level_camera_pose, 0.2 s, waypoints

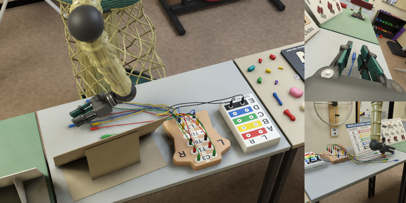R -343 1415 1185, -88 35 -31, -33 1 95, 26. Camera 1464, -2 74 67, 100 2 0
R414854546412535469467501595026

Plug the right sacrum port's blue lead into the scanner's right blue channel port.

R414855547411535470468501595020
